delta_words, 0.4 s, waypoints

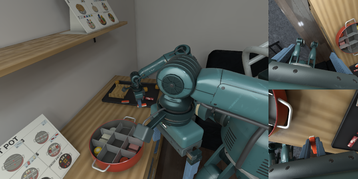R 1 607 800, 9 100 2, -17 0 99, 17. L 69 323 226, 0 100 0, -44 0 90, 110. Base. Camera 725, -3 52 85, 100 6 0

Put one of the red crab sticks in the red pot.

R left 39 down 6 near 77 ccw 25 close 2 L right 0
